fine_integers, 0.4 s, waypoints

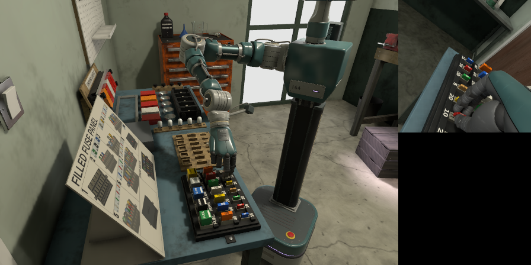R 575 -63 59, 6 5 -100, 72 68 8, 0, tips 15 38 124, 25 52 126, 6 55 125, -10 43 56, -22 42 50. Camera 1115 226 556, -70 -51 -51, -59 81 0
57467,-6300,5943,12291,28532,1088,27,1512,3815,12432,2453,5228,12570,584,5457,12520,-976,4285,5575,-2178,4167,5043

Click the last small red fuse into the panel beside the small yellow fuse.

57531,-6277,5357,12253,28537,1079,12,1912,6067,11527,2051,4028,12068,584,4555,12019,-992,4218,5608,-2140,4170,5032
